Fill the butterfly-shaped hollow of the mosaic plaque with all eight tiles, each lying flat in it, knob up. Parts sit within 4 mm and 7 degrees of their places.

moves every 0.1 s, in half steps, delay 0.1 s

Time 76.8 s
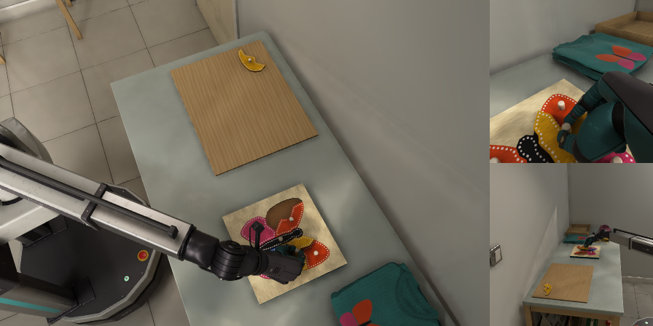C563 R522750309537576553582501442000t515536622i517559622m507534578r492530571l482531564e456712305

R501500504
hold
Rt502504499i500496499r500500498l501500500
hold
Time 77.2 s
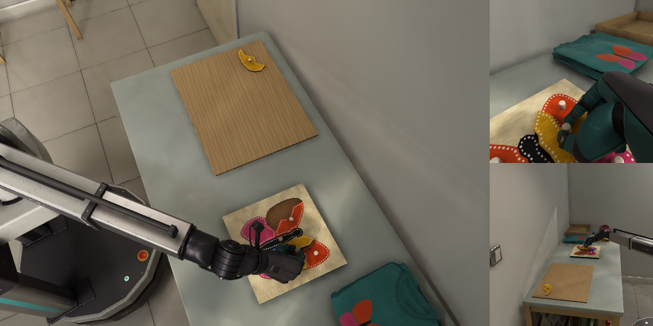C563 R522750309537576553582501442000t515536622i517559622m507534578r492530571l482531564e456712306

R501502501500498503500
R500504503503496506500
R499504501503498506500
R500504500
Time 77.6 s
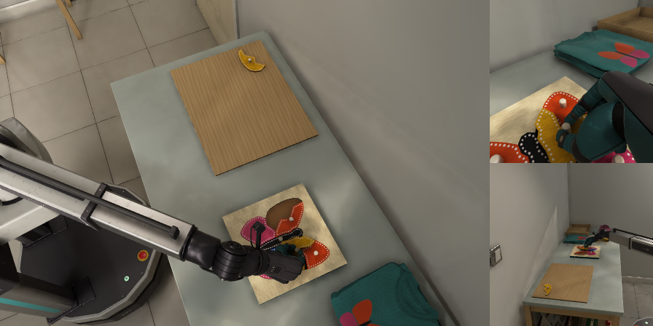C563 R521750309534576555583504444000t517536622i516559622m507534578r492530571l483531564e457712305

R501506501
R501506501
R501506501
R501508501t499504498
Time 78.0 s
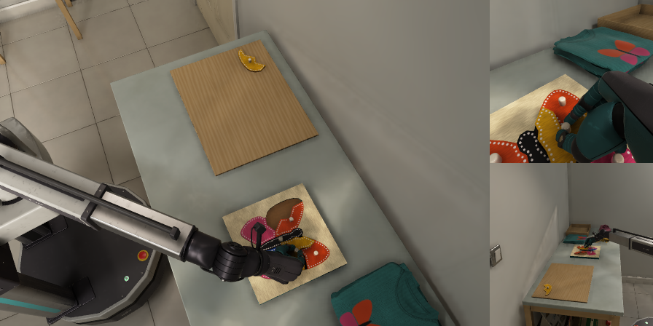C563 R521751309534577555583504444000t517536622i516559622m507534578r492530571l483531564e457713305

R501510501
hold
hold
R500500503
R500494503
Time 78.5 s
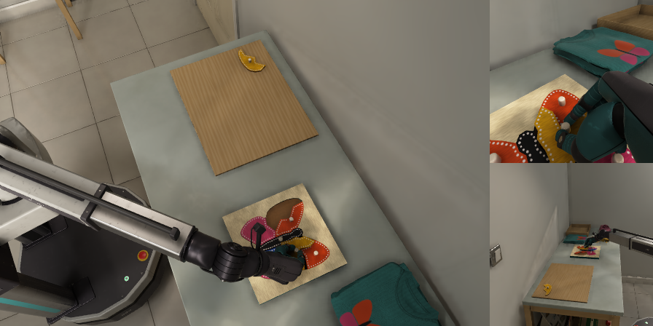C563 R521751309534576555583504444000t518535621i516559621m507534578r492530571l483531564e457713305

R501494501
R501496501
hold
hold
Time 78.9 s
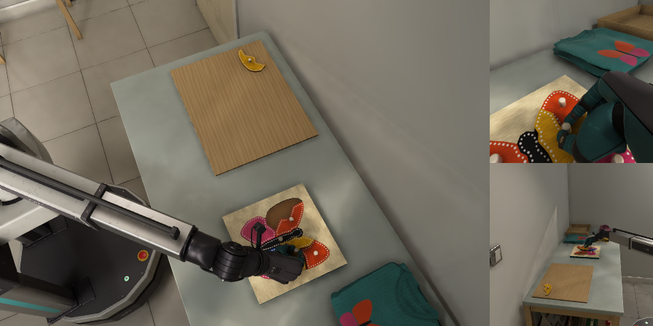C563 R521751309533577555583504444000t516536621i516559622m507534578r492530571l483531564e457712305

R501498501500494500500
R503500500500490500500
R503500500500490500500
R501500501500490500500
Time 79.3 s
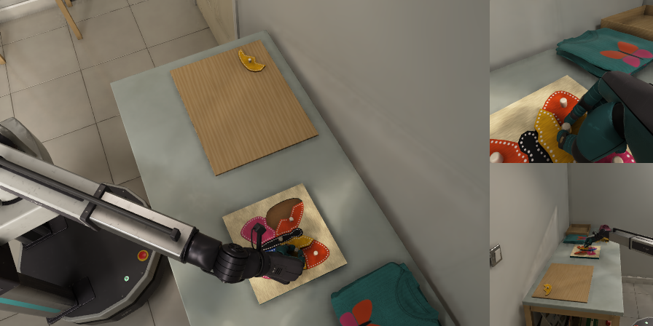C563 R522750309531577556585504447000t516536621i516559622m507534578r492530571l483531564e458712303

R501502501
R501504501t499504499
R501506501
R501506501
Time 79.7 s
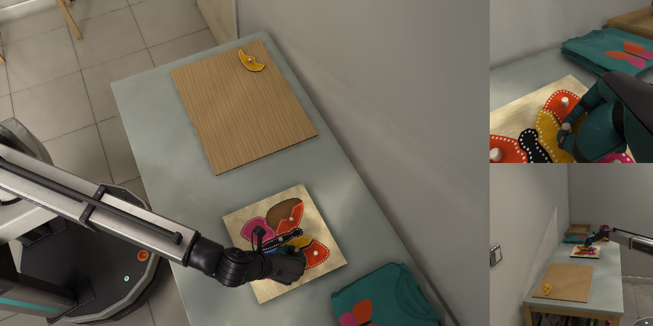C563 R522751309529577557587504451000t516536621i516559622m507534578r492530571l483531564e459712302

R501506501
R500508503
R500508503
hold
